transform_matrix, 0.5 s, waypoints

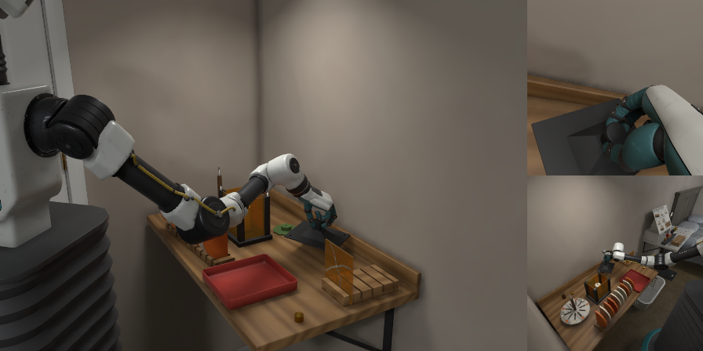R 545 -557 100, 19 7 -98, 38 -92 1, 14, tips 14 37 125, 23 67 125, 4 65 123, -10 40 66, -22 39 60. Base. Camera -773 -772 666, 92 26 -30, 27 -96 -1
matrix: 0.903 0.384 0.195 0.545 0.377 -0.923 0.074 -0.557 0.208 0.007 -0.978 0.100; gripper: 0.014; thumb: 0.014 0.037 0.125; index: 0.023 0.067 0.125; middle: 0.004 0.065 0.123; ring: -0.010 0.040 0.066; little: -0.022 0.039 0.060
base: 0.000 0.000 0.000

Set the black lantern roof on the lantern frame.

matrix: 0.938 0.294 0.181 0.558 0.290 -0.956 0.050 -0.511 0.188 0.005 -0.982 0.203; gripper: 0.001; thumb: 0.015 0.059 0.117; index: 0.021 0.056 0.122; middle: 0.005 0.054 0.118; little: -0.021 0.039 0.060
